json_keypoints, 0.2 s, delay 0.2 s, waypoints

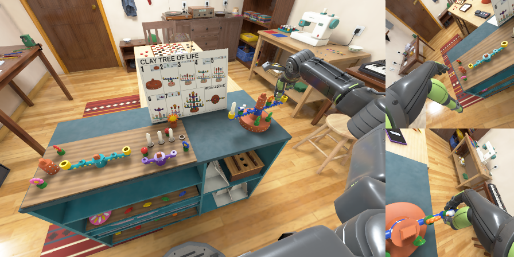R 569 -601 128, -8 -7 -99, 78 -62 -2, 14, tips 16 32 124, 25 59 126, 7 63 125, -10 43 56, -22 42 51. L 377 397 265, 1 0 -100, -100 0 -1, 96, tips 15 12 123, 21 -106 124, 4 -106 125, -13 -107 122, -28 -104 102. Base. Camera 99 -25 535, 67 -21 -71, -30 -95 0
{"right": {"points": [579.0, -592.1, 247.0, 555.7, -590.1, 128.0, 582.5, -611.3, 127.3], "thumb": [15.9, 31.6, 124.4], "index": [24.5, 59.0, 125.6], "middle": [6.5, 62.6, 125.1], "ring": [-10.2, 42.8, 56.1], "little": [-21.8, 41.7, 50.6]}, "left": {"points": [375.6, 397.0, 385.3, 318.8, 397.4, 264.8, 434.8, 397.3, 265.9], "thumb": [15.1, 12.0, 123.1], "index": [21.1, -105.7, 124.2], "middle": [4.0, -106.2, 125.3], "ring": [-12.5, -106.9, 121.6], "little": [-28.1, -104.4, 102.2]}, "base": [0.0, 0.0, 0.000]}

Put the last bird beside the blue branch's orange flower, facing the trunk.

{"right": {"points": [579.3, -591.9, 244.8, 561.6, -594.2, 125.7, 577.3, -606.6, 125.3], "thumb": [17.3, 47.6, 119.4], "index": [22.8, 51.1, 122.4], "middle": [6.1, 55.8, 122.0], "ring": [-10.5, 42.3, 55.8], "little": [-21.4, 41.7, 50.5]}, "left": {"points": [376.2, 397.5, 385.0, 318.1, 397.5, 265.0, 434.1, 397.6, 265.0]}, "base": [0.0, -0.2, 0.000]}
